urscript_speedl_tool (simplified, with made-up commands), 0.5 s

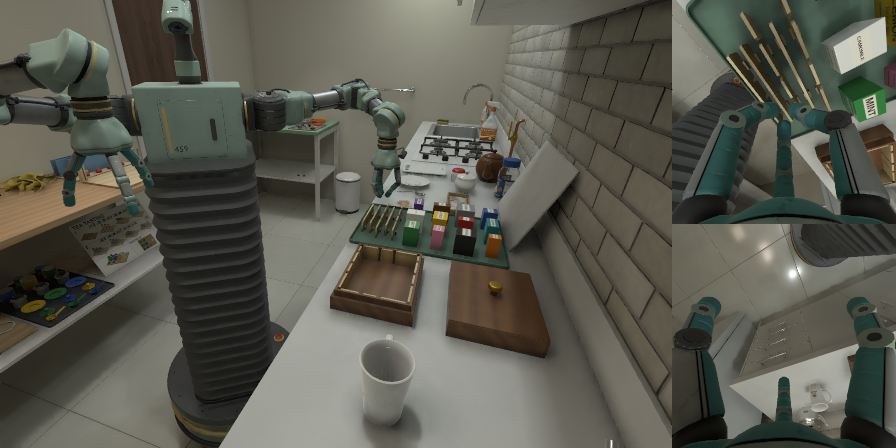R -422 250 622, 0 100 0, 96 0 27, 142, tips 0 -82 147, 71 41 147, -71 41 147. L 161 406 1067, -1 100 0, 95 1 -32, 14, tips 0 15 147, 13 -7 147, -13 -7 147. Base. Camera 533, 1 44 90, 100 -1 0

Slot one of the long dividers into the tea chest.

right: speedl(in_tool([0.000, 0.000, 0.000, 0.00, 0.00, 0.00]), a=5)
right: rq_move(0)
right: set_thumb([0.000, 0.000, 0.000])
right: set_index([0.000, 0.000, 0.000])
right: set_middle([0.000, 0.000, 0.000])
left: speedl(in_tool([0.000, 0.001, 0.065, 0.00, 0.01, 0.00]), a=5)
left: rq_move(230)
left: set_thumb([0.000, 0.000, 0.000])
left: set_index([0.000, 0.000, 0.000])
left: set_middle([0.000, 0.000, 0.000])
set_base([0.000, 0.000, 0.000])
